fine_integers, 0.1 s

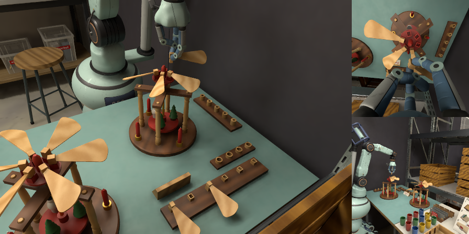R 386 51 1132, -4 1 -100, 36 93 -1, 19, tips 0 28 103, 13 5 147, -10 4 146. Base. Camera 958 -308 1432, -65 44 -62, 53 85 4
38606,5052,113159,-5628,-30489,8,1938,0,2792,10273,1336,523,14657,-994,423,14586,0,0,0

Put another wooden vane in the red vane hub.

35512,6090,113959,-3344,-30769,-116,415,0,2800,10266,288,451,14273,-24,357,14132,-21,-8,1
